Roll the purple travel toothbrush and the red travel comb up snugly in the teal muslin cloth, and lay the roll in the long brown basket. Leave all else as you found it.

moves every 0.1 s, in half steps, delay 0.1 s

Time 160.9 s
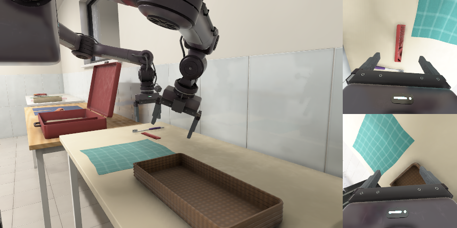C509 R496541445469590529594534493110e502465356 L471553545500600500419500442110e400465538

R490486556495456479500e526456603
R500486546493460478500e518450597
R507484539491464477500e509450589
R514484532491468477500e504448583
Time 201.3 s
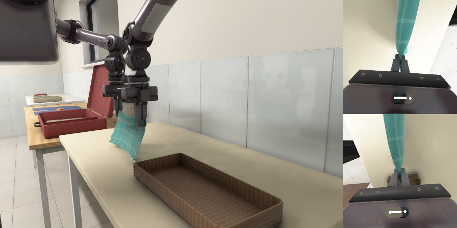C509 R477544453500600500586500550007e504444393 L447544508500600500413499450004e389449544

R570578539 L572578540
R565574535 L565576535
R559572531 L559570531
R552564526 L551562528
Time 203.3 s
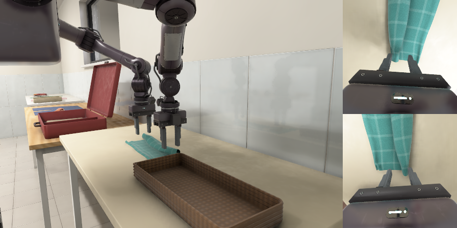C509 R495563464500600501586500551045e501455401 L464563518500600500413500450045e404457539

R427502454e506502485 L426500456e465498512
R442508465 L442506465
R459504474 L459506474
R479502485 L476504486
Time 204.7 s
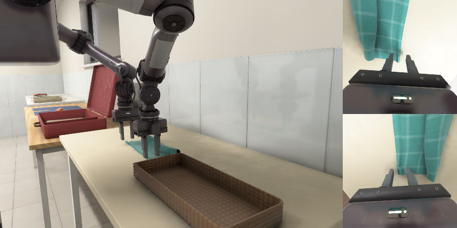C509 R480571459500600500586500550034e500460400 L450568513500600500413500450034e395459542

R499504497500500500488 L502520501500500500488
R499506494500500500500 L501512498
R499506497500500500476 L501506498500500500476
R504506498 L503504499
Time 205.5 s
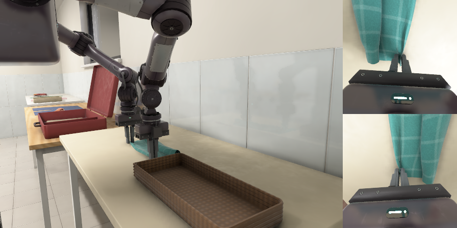C509 R481573460501600500587499550003e499462401 L452573515500600500413500450010e397461541

R507506500 L508504503500500500495
hold
R504506498
hold
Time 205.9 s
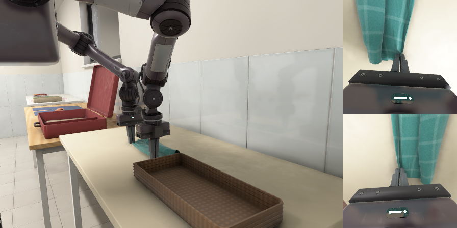C509 R482573460500600500587500550003e499462401 L454573516500600500413500450003e397461540

hold
hold
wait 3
R507480500 L505480503
R515458503 L512456508
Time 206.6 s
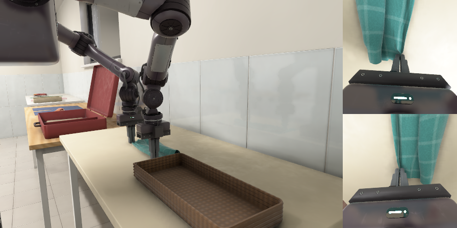C509 R483572460500600499587500550002e499461401 L454572516500600500413500450003e397461540

R525446510e507464500 L525444513e511470502
R533450516e504466505 L532450517
R543466522e497478515 L543466522
R549486527 L549486527
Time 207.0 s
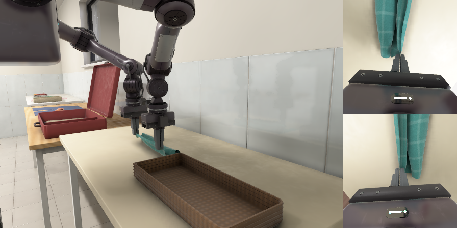C509 R489562464500600500587500550002e501455402 L460562520500600500413500450003e400456541

R549510527 L549508527
R543528522 L541528521
R528534512 L527534514
R514530505501500498532 L514530505500500500532
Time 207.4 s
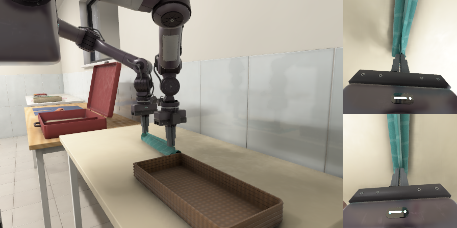C509 R499565470500600499587501550002e497457407 L470565525500600500413500450003e408458537

R503518499 L503518499
hold
hold
hold
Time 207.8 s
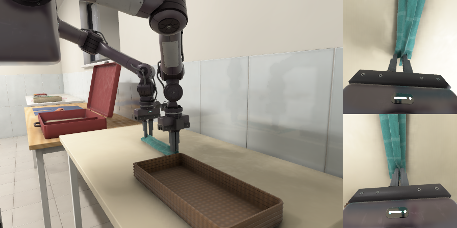C509 R501569471500600499587500550011e497459408 L471569526500600500413499450022e409460536

L499498497
R502496497 L501496498
R517486507 L515484506
R529474515500500500526 L524470511500500500526
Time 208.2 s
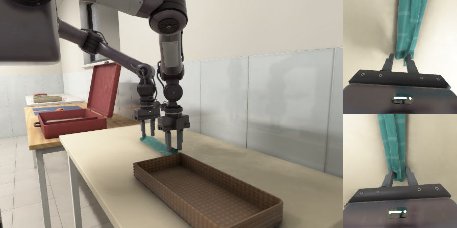C509 R501568471500600499587500550034e496459408 L472568526500600500413499450035e410459536

R513460506 L504458501
R485454490 L474456485
R470470480 L460472477
R468492480 L464492478
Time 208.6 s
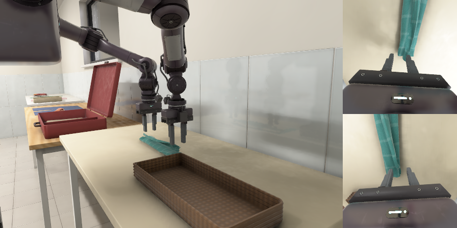C509 R502560472500600499587500550053e499454406 L471560526500600499413500450046e405456539

R479502485 L479502485
Re499498502
Le509496497
hold
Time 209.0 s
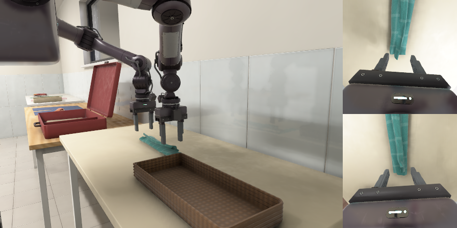C509 R499560469500600499587500550060e499454405 L467560524500600500413500450061e404456539

hold
hold
hold
hold
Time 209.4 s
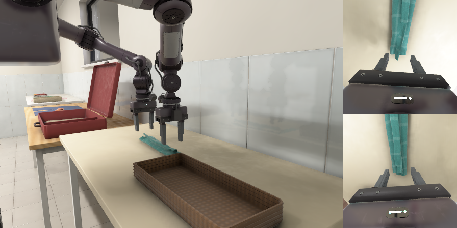C509 R499560469500600499587500550060e499454405 L467560524500600500413500450061e404455539

hold
hold
R501518491502500501505 L507518493501500498508
R503538485 L514536487
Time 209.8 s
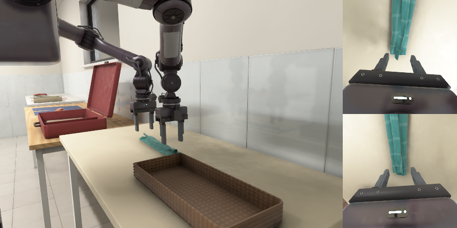C509 R499560469500600499587500550060e499454405 L468560524500600499413499450061e404455539

R502544487 L511544488
R502540494 L509540494
R498534496 L502534497
R498524496 L499524497
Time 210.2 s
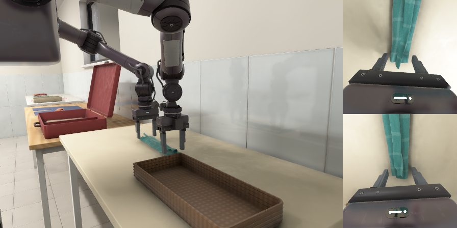C509 R500569468500600500587500550065e498459405 L470569522500600500413500450069e408460536

L497512498
R499502497
R499500497502500501460 L498498499503500499460
R498498496502500501460 L498498499502500501460
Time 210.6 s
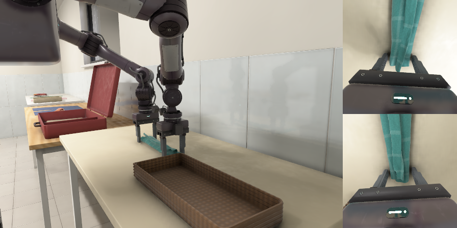C509 R500573468500600500587500550065e497461406 L470573522500600500413500450068e409462535

R498498496500500500460 L499498497500500500460
L499498497
R498498499500500500460
R498498499500500500490 L498498499500500500460
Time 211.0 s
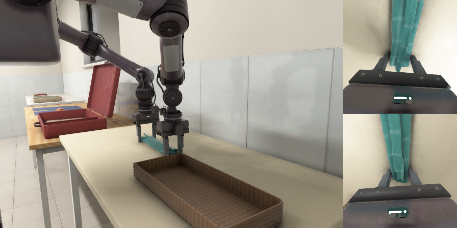C509 R499573468500600500587500550033e497461405 L470573522500600500413500450047e409462535

R499500497500500500490 L499498497500500500490
R498500496500500500493 L499498497500500500490
R499498497500500500490 L499498497500500500490
R501500498500500500490 L499500497500500500491
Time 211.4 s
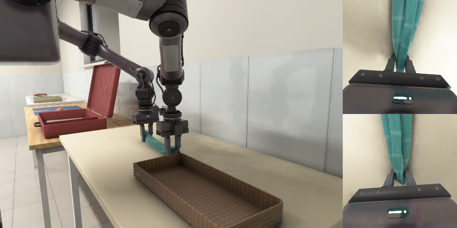C509 R499573468500600500587500550030e497461406 L470573522500600500413500450015e409462535

R499500497500500500490 L499500497500500500493
R498498496500500500490 L498498499501500498491
R496498495500500500495 L498498499501500498491
R499500497501500498491 L498498499500500500495
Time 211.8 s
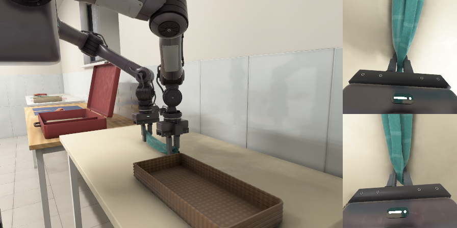C509 R499573468500600500587500550011e497461406 L470573522501600500413501450009e409462535

R499500497500500500495
L499498497502500501495
hold
L498500496500500500500
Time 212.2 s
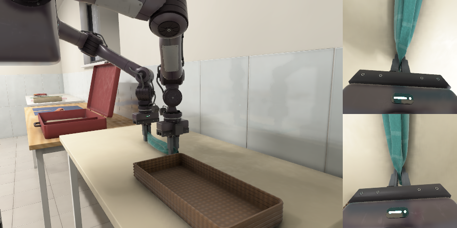C509 R499573468499600500587501550009e497462406 L470573522500600501413500450005e409462535

hold
hold
hold
hold
R501470491 L500470493
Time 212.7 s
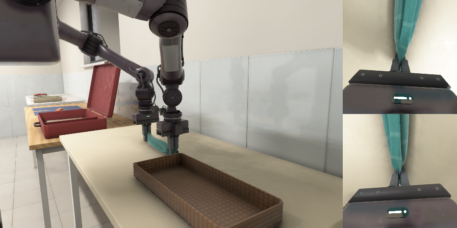C509 R499573468499600500587501550006e497461406 L470573522500600500413500450005e409462535

R503438482e520458475 L501438484
R504414476e524444468 L504412476
R505408465e524442458 L502406465
R511420442 L509420441498500499500
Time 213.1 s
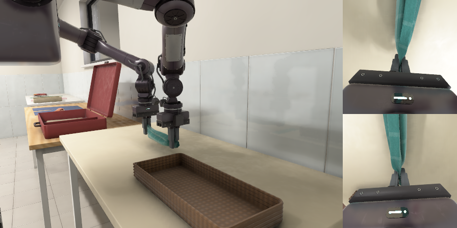C509 R500559464500600500587500550006e503450398 L471559519501600500413501450005e407455538

R516442421 L514442420e527480489
R522468405 L517468405496498499500e541494480
R523488397500498500500 L520488397494498498500e544504475
R521500395 L519500394492500497500
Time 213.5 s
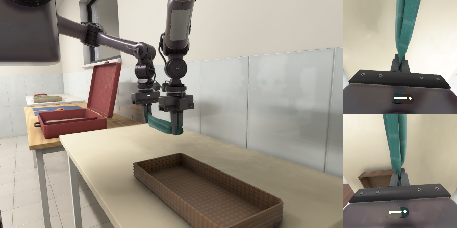C509 R504548447500600500587500550006e507444378 L474548501502600498414500449005e414453535

R523502397 L519500394493500495500
R520502397 L517500395493500495500
R520500397e486492415 L516500397493498495500
R522500398500498500500e480488416 L517500398493498495500
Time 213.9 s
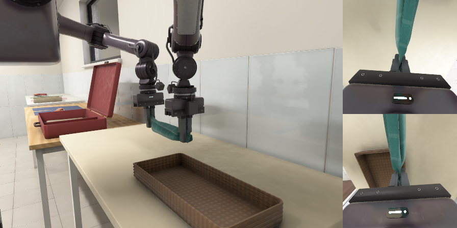C509 R509549427500600500586500551006e506443362 L479549481504600494414500449005e421456529

R522500398e475490417 L517502398493500495500
R522500398e470500421 L517500398493500495500
R520502400e461514415 L517500398493498495500
R519502399 L517500398493498495500
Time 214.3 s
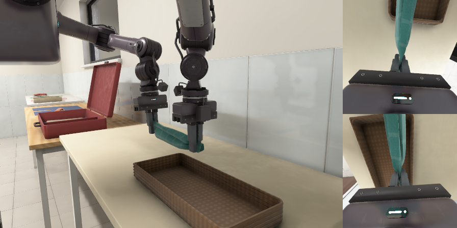C509 R515549402500600501586500551006e498442337 L484549455508599488414500448005e434461515

R520500397497498501500 L516500399493498495500
R522500401 L517502402493500495500
R520504404 L517506405493500495500e533510431
R517508415 L515508415493498495500
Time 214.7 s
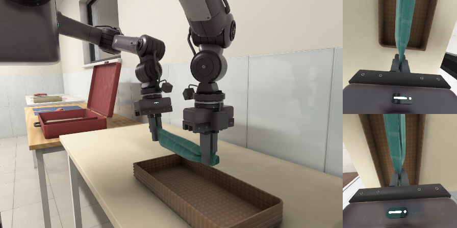C509 R520550379499600500585501552006e487444322 L488550432510598484415500448005e442464501

R514512427 L510512429493498495500
R511512445498498499500 L508514447493500495500
R509510462 L505512465495500497500
R504506481 L501508484497500498500
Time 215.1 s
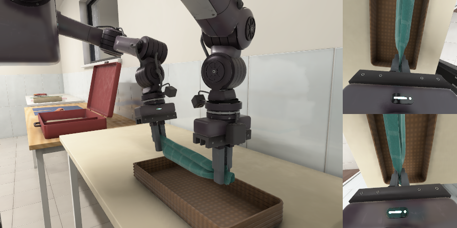C509 R524553364499600500585501553006e482445317 L491552417513597480415500447005e444467492

hold
hold
hold
hold
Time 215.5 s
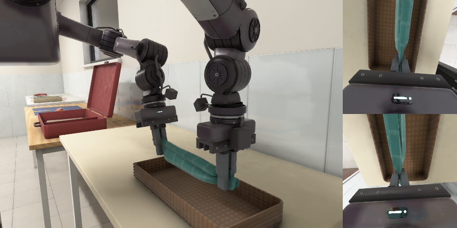C509 R524553363499600500585501553006e482445316 L492553415514597478415500447005e444468491

R495520497 L495522504
R495544497 L495544504
R507552505 L506552509
R520548514501500498500 L517550517
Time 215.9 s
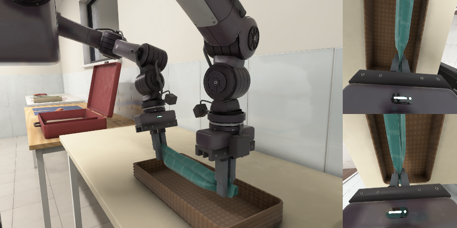C509 R524560363499600500585501553006e485446319 L491559415514597479415500447005e443471490

R525542520e531524536 L523544523
R525536520 L526538525
R520530516 L521528522
R517520514501500498539 L513518516500500500540
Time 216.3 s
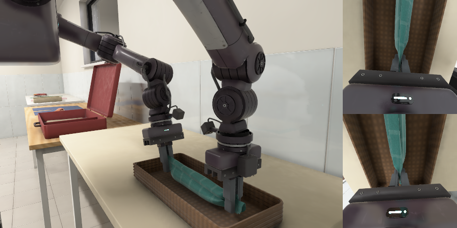C509 R529568366499600500585501553006e490450325 L497568418514597478415500447005e443474487

R505510506 L506508512
hold
hold
hold
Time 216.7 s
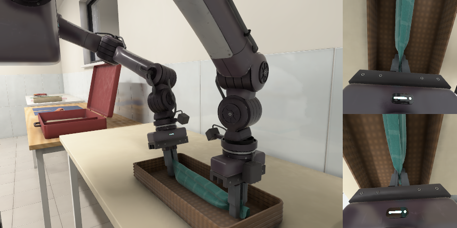C509 R531571368500600501585500553015e492451328 L499571420513597478415500447015e443474486

R499498502
hold
L497498501
R497492501 L497494501
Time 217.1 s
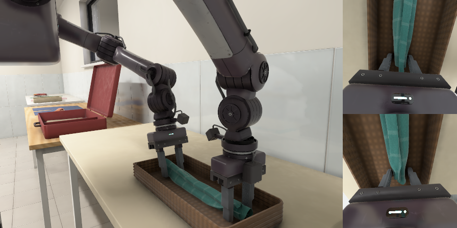C509 R532571368500600501585500553045e492451328 L499571420513597478415500447045e443474486

R497468501 L496470499
R497440501 L497442501e508472513
R497420501 L497420501e510462517
R496410499499500502515 L496408499500500500515e510458517
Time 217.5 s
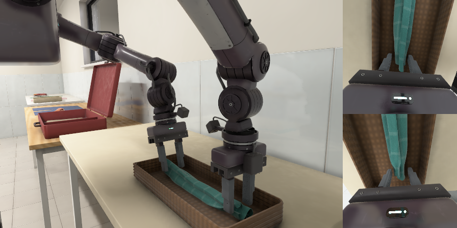C509 R532563368500600501585500553045e488448323 L499562420514597478415500447045e444469490

R497414501 L496414499e510458514
R497426501 L497426501500500500500
R497442501 L499444502
R497458501500500500500 L497458501
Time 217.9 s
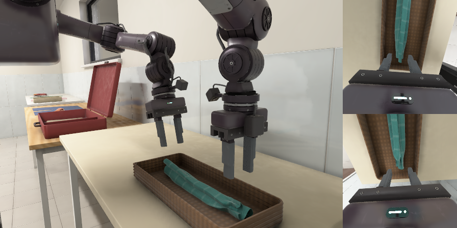C509 R532545367500600500585500553057e484445319 L499545420514597478415501447051e446462493

R497476501 L496476499
hold
hold
hold
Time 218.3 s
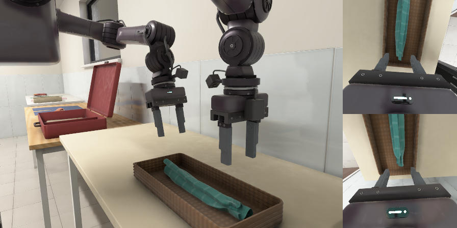C509 R532541367499600500585500553060e484444318 L499541420514597478415500447060e446460494

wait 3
L496498502
R495496504 L495498504
hold
hold
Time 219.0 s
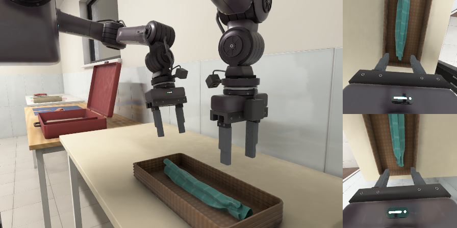C509 R531541368499600500585500553060e484444318 L499541420514597478415500447060e446460494

hold
hold
hold
hold
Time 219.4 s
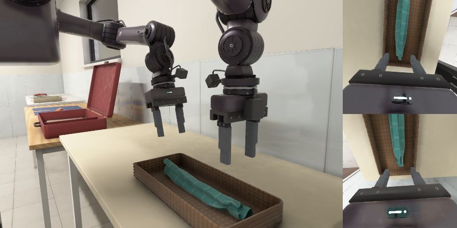C509 R531541368499600500585500553060e484444318 L499541420514597478415500447060e446460494

hold
L496498502
hold
hold
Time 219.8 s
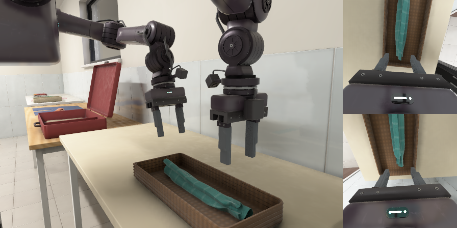C509 R531541368499600500585500553060e484444318 L498541420514597478415500447060e446460494

done
